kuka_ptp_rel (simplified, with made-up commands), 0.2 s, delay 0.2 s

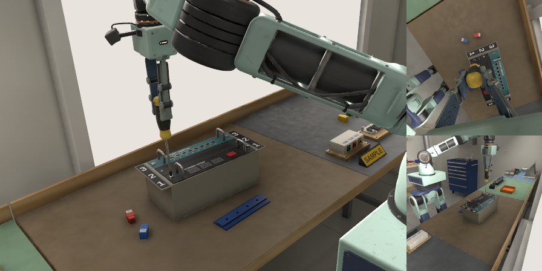R joints -54 65 -90 78 66 95 75, 576 124 291, 0 1 -100, 98 -19 -1, 31. Torso joints 451. Base. Camera -154 602 639, 70 -57 -44, -65 -76 -6

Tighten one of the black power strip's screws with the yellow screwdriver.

PTP_REL {A1 -0.19, A2 -0.03, A3 -1.02, A4 0.20, A5 0.39, A6 0.50, A7 6.38}
GRIP(0.0)
